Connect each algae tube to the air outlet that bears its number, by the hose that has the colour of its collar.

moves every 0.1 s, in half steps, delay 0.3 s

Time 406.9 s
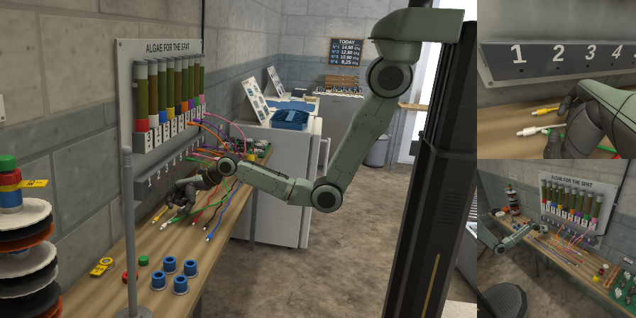C519 R454651554463586465430499572017t522531629i523582631m508552590r486548580e582618535

R519484539506510499500
R508492520504504499500
hold
R500500500
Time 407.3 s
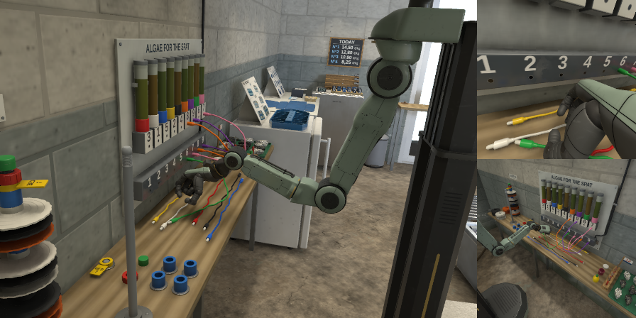C519 R461645568458588476439493579017t522531629i523582631m508552590r486548580e586620536

hold
R499500496
R492508480496496499500
R483518462492490498500
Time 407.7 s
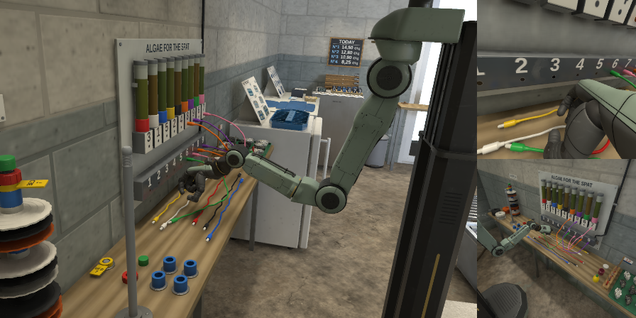C519 R461644570458588477439492579017t522531629i523582631m508552590r486548580e586619536

R475524446490486498500
R472526439490484500500
R477524446490484500500
R482518459492488498500
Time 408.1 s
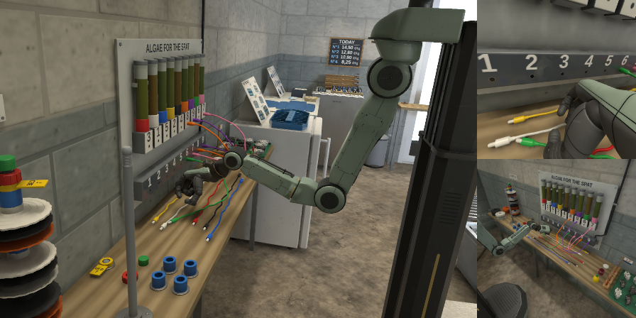C519 R459647564461587472435495576017t522531629i523582631m508552590r486548580e585619536

R490508480
hold
hold
hold
